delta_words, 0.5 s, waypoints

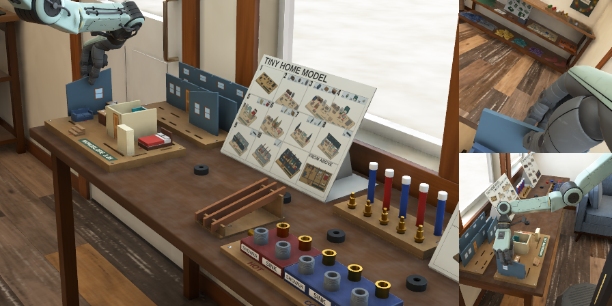R -421 598 2203, -22 97 -4, -58 -10 81, 1, tips 19 46 148, 30 67 150, 8 66 149, -13 51 68. Base. Camera 721, 1 36 93, 100 -2 0

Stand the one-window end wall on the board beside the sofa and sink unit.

R down 3 near 1 close 1t500514495i499493497m500493496r500500500
